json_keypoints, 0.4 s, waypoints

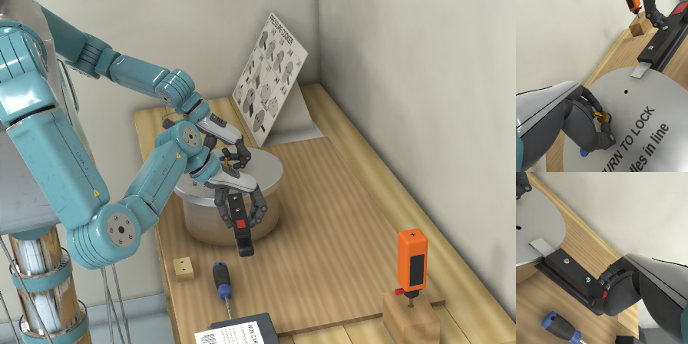R 401 -159 157, 0 0 -100, 98 -18 0, 27, tips 15 24 124, 21 65 125, 4 66 125. L 447 80 148, -1 0 -100, -89 45 1, 13, tips 17 -27 107, 18 -67 108, 7 -44 74. Base. Camera 34 -1503 994, 26 85 -46, 94 -33 -7
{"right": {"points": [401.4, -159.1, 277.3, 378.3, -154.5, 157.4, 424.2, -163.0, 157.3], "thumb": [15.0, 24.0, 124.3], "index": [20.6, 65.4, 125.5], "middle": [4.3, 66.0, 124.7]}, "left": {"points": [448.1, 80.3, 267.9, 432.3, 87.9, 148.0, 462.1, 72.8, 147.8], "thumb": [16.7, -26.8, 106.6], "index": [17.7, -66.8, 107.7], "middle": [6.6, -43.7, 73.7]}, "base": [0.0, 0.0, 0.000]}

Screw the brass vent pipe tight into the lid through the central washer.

{"right": {"points": [401.3, -159.3, 277.4, 385.6, -156.1, 157.5, 416.9, -161.9, 157.4], "thumb": [16.4, 44.2, 119.1], "index": [20.3, 50.7, 120.7], "middle": [3.9, 61.7, 123.2]}, "left": {"points": [445.8, 82.7, 268.1, 430.7, 76.1, 148.2, 460.8, 89.0, 148.1], "thumb": [17.6, -28.3, 106.6], "index": [17.7, -65.3, 107.6], "middle": [6.6, -43.7, 73.8]}}
